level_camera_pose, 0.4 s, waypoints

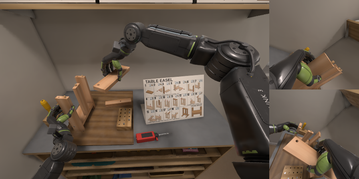R -105 270 446, -3 100 -2, -92 -2 39, 53, tips 15 10 125, 20 78 125, 4 79 125, -12 79 122, -28 74 109. L -348 411 380, 8 0 100, 100 1 -8, 53, tips 16 -12 124, 22 -80 125, 4 -81 125, -12 -81 121, -27 -76 109. Base. Head -13 38. Camera 636, 0 61 79, 100 0 0
R474567362497600498408498539053t500500500i500500500m500500500r500500500l500500500 L413603345508500600600501492053t500500500i500500500m500500500r500500500l500500500 B500500500 E500500

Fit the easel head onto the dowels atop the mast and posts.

R474567362497600498408498539039t503551483i500468491m501486496r500494499 L416603346511500599599501489039t503447479i499531492m500517496r500508499 B507498515
